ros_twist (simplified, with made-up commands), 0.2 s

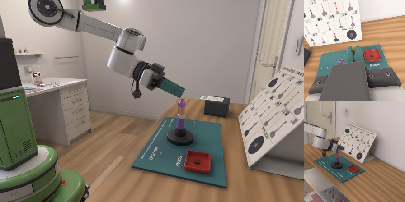R 874 -47 204, 91 0 -41, 0 -100 0, 8. Base. Camera 965 -584 340, -31 90 -29, 95 32 0

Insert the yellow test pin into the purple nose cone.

twist: {linear: {x: -0.018, y: 0.130, z: 0.078}, angular: {x: 0.02, y: -1.09, z: 0.01}}
gripper: {position: 0.000}
cmd_vel: {linear: {x: 0.000, y: 0.000}, angular: {z: 0.00}}
